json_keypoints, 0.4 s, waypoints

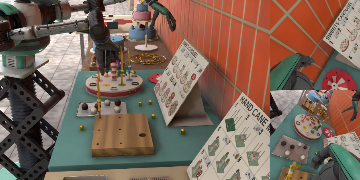R 511 -291 206, 0 0 -100, 0 100 0, 15, tips 14 25 125, 22 54 125, 7 56 125, -10 40 66, -22 39 59. L 656 297 260, -1 0 -100, -98 20 1, 96, tips 15 12 123, 21 -106 124, 4 -106 125, -13 -107 122, -28 -104 102. Base. Camera 858 -1389 573, -19 91 -37, 98 20 -1
{"right": {"points": [510.9, -290.7, 326.1, 511.1, -308.2, 206.0, 511.2, -273.0, 206.1], "thumb": [13.7, 24.7, 124.6], "index": [22.1, 53.9, 125.0], "middle": [6.6, 55.9, 124.8], "ring": [-9.7, 40.1, 65.8], "little": [-21.5, 38.9, 59.5]}, "left": {"points": [656.6, 297.2, 380.2, 599.1, 309.0, 260.5, 712.8, 285.8, 259.9], "thumb": [15.1, 12.0, 123.1], "index": [21.1, -105.7, 124.2], "middle": [4.0, -106.2, 125.3], "ring": [-12.5, -106.9, 121.5], "little": [-28.1, -104.4, 102.2]}, "base": [0.0, 0.0, 0.000]}

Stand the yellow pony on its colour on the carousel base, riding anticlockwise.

{"right": {"points": [500.6, -288.7, 322.7, 500.8, -307.7, 202.7, 500.9, -269.4, 202.7], "thumb": [13.3, 21.9, 124.5], "index": [22.1, 54.2, 125.0], "middle": [6.5, 55.9, 124.8], "ring": [-9.9, 40.2, 65.7], "little": [-21.0, 39.0, 59.8]}, "left": {"points": [657.2, 297.0, 379.8, 599.2, 309.3, 260.5, 712.9, 286.4, 259.2]}, "base": [-0.2, -0.3, -0.001]}
